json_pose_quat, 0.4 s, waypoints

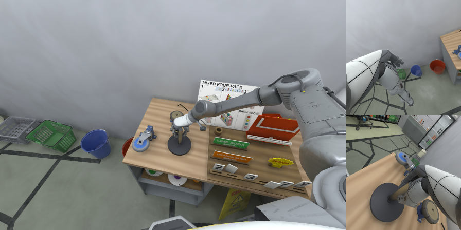R 565 -150 934, 0 -1 -100, 28 96 -1, 20, tips 15 31 134, 25 67 135, 6 68 135, -11 62 131. L 418 529 1415, 0 0 -100, -100 0 0, 104, tips 9 10 133, 25 -112 135, 7 -113 135, -11 -113 131. Base. Head -12 48. Camera 130 -16 1609, 65 -14 -75, -21 -98 0
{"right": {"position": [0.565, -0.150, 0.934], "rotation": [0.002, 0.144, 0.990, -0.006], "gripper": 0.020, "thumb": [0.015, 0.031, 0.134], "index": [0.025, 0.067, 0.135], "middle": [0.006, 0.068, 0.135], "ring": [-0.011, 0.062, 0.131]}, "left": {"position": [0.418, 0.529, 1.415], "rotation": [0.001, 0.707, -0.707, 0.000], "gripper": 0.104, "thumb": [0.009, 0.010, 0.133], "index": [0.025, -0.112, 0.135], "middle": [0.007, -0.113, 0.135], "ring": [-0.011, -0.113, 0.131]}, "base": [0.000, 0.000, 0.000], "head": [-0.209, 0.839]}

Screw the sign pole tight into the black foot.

{"right": {"position": [0.567, -0.147, 0.932], "rotation": [0.002, 0.508, 0.861, 0.004], "gripper": 0.005, "thumb": [0.016, 0.042, 0.131], "index": [0.024, 0.061, 0.133], "middle": [0.006, 0.063, 0.134]}, "left": {"position": [0.419, 0.530, 1.414]}}
